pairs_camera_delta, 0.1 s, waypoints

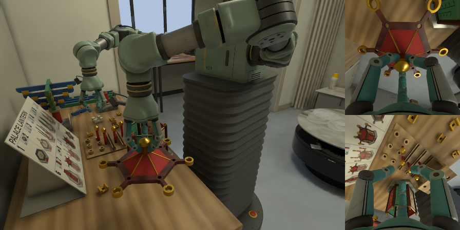R -343 -32 893, 2 91 41, 83 -25 50, 40, tips 0 -28 146, 25 14 146, -24 14 147. L -77 84 542, 2 91 41, -5 -41 91, 15, tips 0 14 145, 12 -8 146, -15 -9 146. Base. Camera 532, -2 -91 -41

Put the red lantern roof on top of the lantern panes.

R: position x=+0 y=-1 z=+1 grip=-1 thumb thumb_x=+0 thumb_y=+0 thumb_z=+0 index index_x=+0 index_y=+0 index_z=+0 middle middle_x=+0 middle_y=+0 middle_z=+0 | L: position x=-5 y=-45 z=+22 rotation rx=-0.2 ry=+2.2 rz=+0.8 grip=+10 thumb thumb_x=+0 thumb_y=-27 thumb_z=-19 index index_x=-34 index_y=+20 index_z=-31 middle middle_x=+36 middle_y=+20 middle_z=-30 | base forward=+0 left=+0 turn_left=+0.0
